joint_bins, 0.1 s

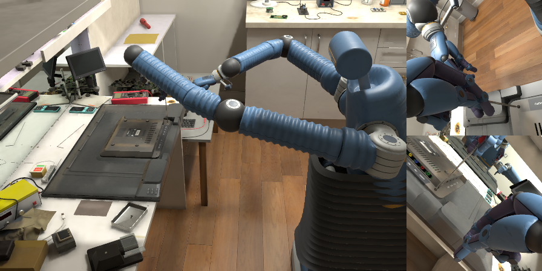R joints 119 64 -92 124 49 -61 64, 772 -269 86, 34 5 -94, 93 13 35, 1, tips 16 30 144, 15 57 142, 6 35 82, -9 31 70. L joints 118 -4 -77 33 124 -108 -105, 907 -147 175, 10 -14 -98, 87 50 2, 0, tips 17 -54 142, 24 -37 140, 5 -46 143, -9 -36 58. Torso joints 117. Camera 533 1428 952, 10 -85 -52, -99 -10 -3

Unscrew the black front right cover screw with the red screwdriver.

128 128 128 128 128 128 128 3 128 128 128 128 128 128 128 128 128 128 128 128 129 129 124 130 132 130 128 0 128 128 128 128 128 128 128 128 128 128 128 128 128
